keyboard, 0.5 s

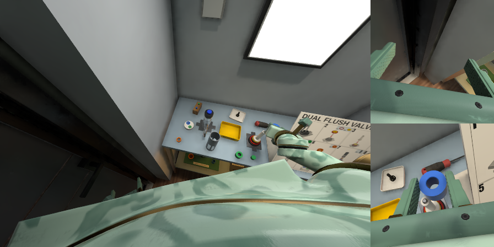R 429 501 298, 40 57 72, 87 0 -48, 41. L -276 647 62, -36 61 70, 89 0 45, 110. Base. Camera 671, 0 84 54, 100 0 0

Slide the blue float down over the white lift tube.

R> a23 f7 w1 x6
